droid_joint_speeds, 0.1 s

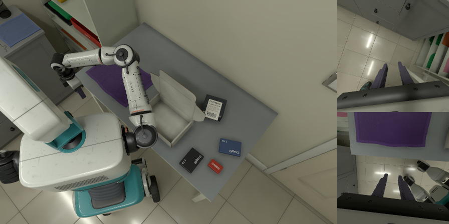R joints 111 2 -108 83 -67 75 -45, 441 50 956, 1 3 -100, -87 -49 -2, 38. L joints 51 53 -34 73 61 -92 69, 560 471 870, 21 -2 -98, 88 -44 19, 38. Torso joints 344. Base. Camera -226 -262 1932, 42 -10 -90, -24 -97 0

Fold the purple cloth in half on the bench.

[-0.01, 0.00, 0.00, -0.01, 0.00, 0.00, -0.01, 0.70, 0.01, -0.01, -0.01, -0.02, -0.01, 0.00, -0.01, 0.70, 0.000, 0.086, 0.000, 0.00]
